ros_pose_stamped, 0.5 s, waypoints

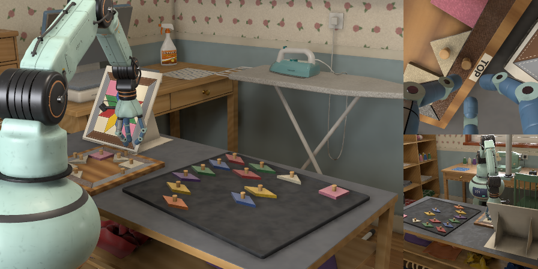R 527 311 850, 3 2 -100, 100 0 3, 25, tips 0 -20 147, 18 10 146, -18 10 147. Base. Camera -631 -1018 1413, 72 63 -30, 65 -76 -2
pose: {position: {x: 0.5269, y: 0.3108, z: 0.8502}, orientation: {x: 0.706, y: 0.708, z: 0.016, w: 0.003}}
gripper: {position: 0.0249}
thumb: {thumb_x: 0.0000, thumb_y: -0.0204, thumb_z: 0.1470}
index: {index_x: 0.0177, index_y: 0.0103, index_z: 0.1462}
middle: {middle_x: -0.0175, middle_y: 0.0103, middle_z: 0.1468}
base: {forward: 0.0000, left: 0.0000, turn_left: 0.000}

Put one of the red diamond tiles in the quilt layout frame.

pose: {position: {x: 0.6383, y: 0.1431, z: 0.8498}, orientation: {x: 0.697, y: 0.717, z: 0.029, w: 0.024}}
gripper: {position: 0.0256}
index: {index_x: 0.0179, index_y: 0.0103, index_z: 0.1461}
middle: {middle_x: -0.0174, middle_y: 0.0102, middle_z: 0.1468}
base: {forward: -0.0001, left: 0.0000, turn_left: 0.000}
